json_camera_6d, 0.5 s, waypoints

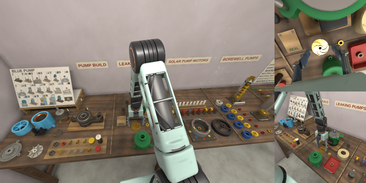R -10 240 843, 0 75 66, 100 -7 7, 89. Base. Camera 779, 0 -75 -66
{"arm": {"position": [-0.010, 0.240, 0.843], "rotation": [-0.098, -0.659, 0.746, 0.995, -0.067, 0.071], "gripper": 0.089}, "base": [0.000, 0.000, 0.000]}

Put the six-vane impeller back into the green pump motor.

{"arm": {"position": [-0.011, 0.254, 0.854], "rotation": [-0.098, -0.659, 0.746, 0.995, -0.067, 0.071], "gripper": 0.089}, "base": [0.000, 0.000, 0.000]}
